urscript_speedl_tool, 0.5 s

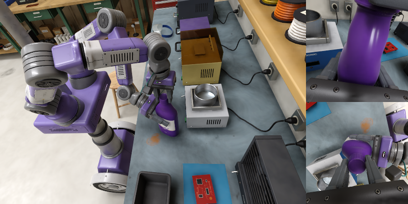R -39 512 454, -1 100 0, -96 -1 28, 38. L -29 633 447, 81 38 -45, -48 0 -88, 64. Camera 1635, -12 75 65, 99 16 0

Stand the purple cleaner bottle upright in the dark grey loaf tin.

speedl(in_tool([0.000, 0.000, 0.000, 0.00, 0.00, 0.00]), a=5) # right
rq_move(176) # right
speedl(in_tool([0.000, 0.000, 0.000, 0.00, 0.00, 0.00]), a=5) # left
rq_move(107) # left
